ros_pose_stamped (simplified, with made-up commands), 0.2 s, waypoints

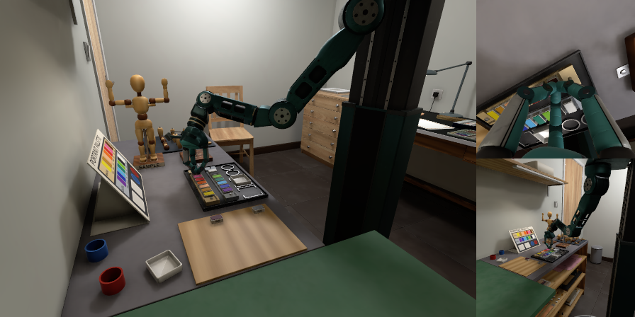R 472 -296 837, 2 -1 -100, -94 -34 -1, 0, tips 0 -5 152, 7 4 152, -7 4 152. Base. Camera 796 501 1215, -50 -78 -37, -84 54 -1
pose: {position: {x: 0.4716, y: -0.2959, z: 0.8368}, orientation: {x: -0.820, y: 0.572, z: -0.009, w: 0.001}}
gripper: {position: 0.0000}
thumb: {thumb_x: 0.0000, thumb_y: -0.0053, thumb_z: 0.1523}
index: {index_x: 0.0070, index_y: 0.0041, index_z: 0.1521}
middle: {middle_x: -0.0068, middle_y: 0.0039, middle_z: 0.1522}
base: {forward: 0.0000, left: 0.0000, turn_left: 0.000}

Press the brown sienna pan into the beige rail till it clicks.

pose: {position: {x: 0.4708, y: -0.2957, z: 0.8254}, orientation: {x: -0.820, y: 0.572, z: -0.001, w: -0.001}}
thumb: {thumb_x: 0.0000, thumb_y: 0.0041, thumb_z: 0.1478}
index: {index_x: -0.0042, index_y: -0.0025, index_z: 0.1456}
middle: {middle_x: 0.0059, middle_y: -0.0029, middle_z: 0.1455}
